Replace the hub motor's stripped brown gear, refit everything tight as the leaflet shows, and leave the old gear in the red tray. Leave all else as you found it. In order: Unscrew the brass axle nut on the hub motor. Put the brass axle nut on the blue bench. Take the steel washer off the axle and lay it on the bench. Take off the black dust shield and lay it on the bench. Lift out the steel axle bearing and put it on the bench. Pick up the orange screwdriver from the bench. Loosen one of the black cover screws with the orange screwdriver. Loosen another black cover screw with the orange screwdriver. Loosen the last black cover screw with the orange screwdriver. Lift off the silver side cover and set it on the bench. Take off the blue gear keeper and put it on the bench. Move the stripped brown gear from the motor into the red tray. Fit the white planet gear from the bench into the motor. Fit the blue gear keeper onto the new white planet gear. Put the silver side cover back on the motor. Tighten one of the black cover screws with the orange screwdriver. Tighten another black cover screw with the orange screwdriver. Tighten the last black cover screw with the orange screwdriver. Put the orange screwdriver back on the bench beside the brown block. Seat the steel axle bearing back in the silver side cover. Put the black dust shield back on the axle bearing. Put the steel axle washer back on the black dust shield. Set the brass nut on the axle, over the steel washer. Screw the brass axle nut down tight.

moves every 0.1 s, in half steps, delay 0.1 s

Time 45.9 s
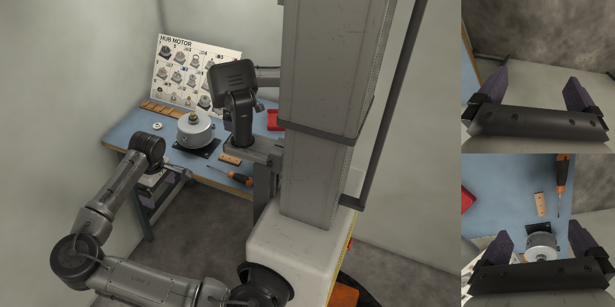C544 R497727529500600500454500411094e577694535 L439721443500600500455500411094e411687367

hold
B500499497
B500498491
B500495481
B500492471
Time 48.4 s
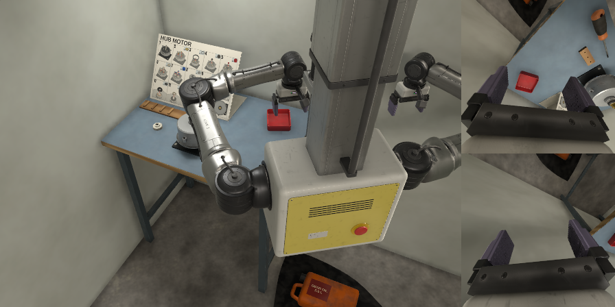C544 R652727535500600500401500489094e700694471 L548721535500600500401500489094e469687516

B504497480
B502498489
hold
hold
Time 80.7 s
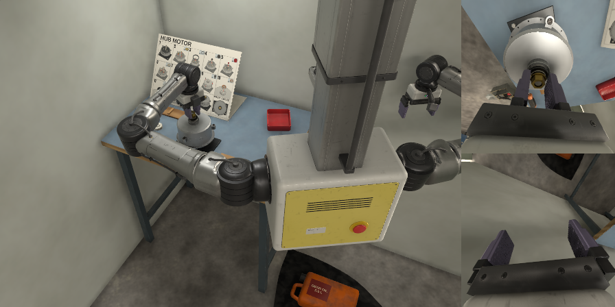C544 R656728532500600500400500493094e703693466 L454740558500600500591500541027e420701485

hold
L500500500500504500500
hold
L500500500500500500473
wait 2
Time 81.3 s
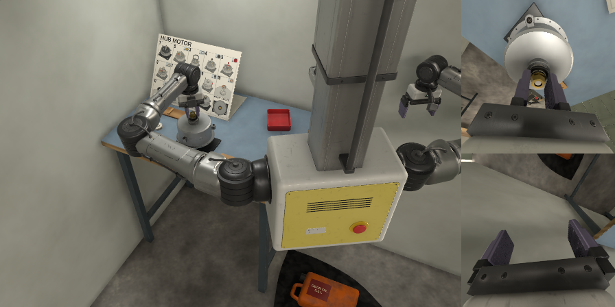C544 R656727532500600500400500493094e703693466 L454740558500600500598500520027e420701485

hold
hold
hold
L500500500500492500500
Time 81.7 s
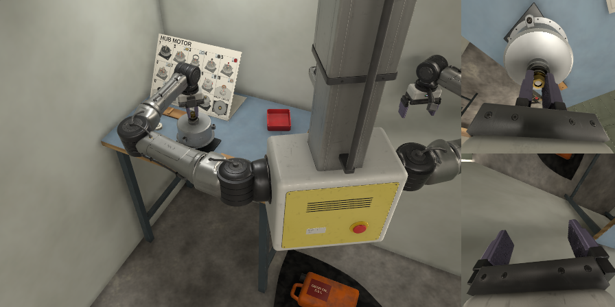C544 R656727532500600500400500493094e703693466 L454740558500600500598500520018e420701485

L500500500500454500500e499494499
L500500500500414500500
L500500500500392500500
L500500500500388500500
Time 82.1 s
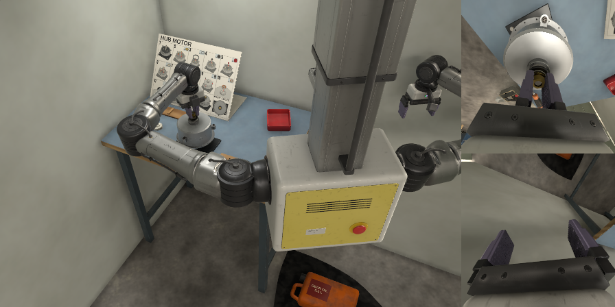C544 R656727532500600500400500493094e703694466 L454740558500600500575500566018e420701485

L500500500500388500500e500500500
L500500500500386500500
L500500500500386500500
L500500500500388500500e500500500
